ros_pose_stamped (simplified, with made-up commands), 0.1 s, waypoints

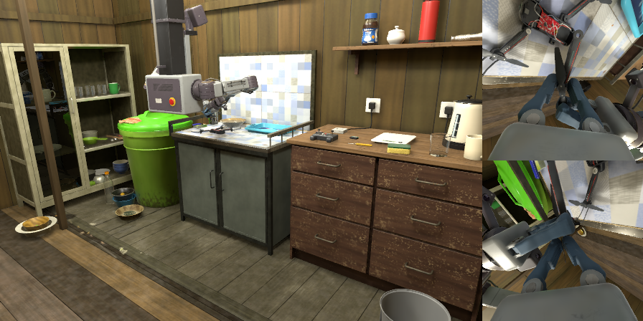R 331 59 852, 0 82 -58, -16 -57 -81, 0. L 359 65 832, -1 -56 -83, 14 -82 55, 14. Base. Camera -1394 -1493 1200, 77 57 -28, 59 -81 -3
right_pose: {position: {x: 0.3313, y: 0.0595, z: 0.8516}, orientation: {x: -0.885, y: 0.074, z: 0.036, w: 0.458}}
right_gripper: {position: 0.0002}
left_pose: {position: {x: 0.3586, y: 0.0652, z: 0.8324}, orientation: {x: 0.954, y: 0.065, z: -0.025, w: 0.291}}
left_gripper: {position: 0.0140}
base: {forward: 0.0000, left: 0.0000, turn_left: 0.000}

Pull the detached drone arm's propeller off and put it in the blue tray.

right_pose: {position: {x: 0.3319, y: 0.0668, z: 0.8615}, orientation: {x: -0.883, y: 0.069, z: 0.034, w: 0.463}}
right_gripper: {position: 0.0000}
left_pose: {position: {x: 0.3567, y: 0.0634, z: 0.8294}, orientation: {x: 0.953, y: 0.107, z: -0.035, w: 0.281}}
left_gripper: {position: 0.0000}
base: {forward: 0.0004, left: -0.0004, turn_left: 0.000}
